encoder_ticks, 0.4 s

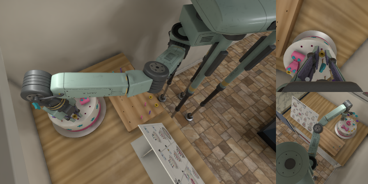R joints -56 111 86 51 76 106 40, 784 311 1018, 0 1 -100, 61 79 1, 18. Torso joints 609. Base. Camera 553 539 1591, -9 -46 -88, -99 16 1
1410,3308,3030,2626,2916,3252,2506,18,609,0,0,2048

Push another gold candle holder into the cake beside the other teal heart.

1402,3300,3030,2645,2917,3242,2497,10,609,0,0,2048
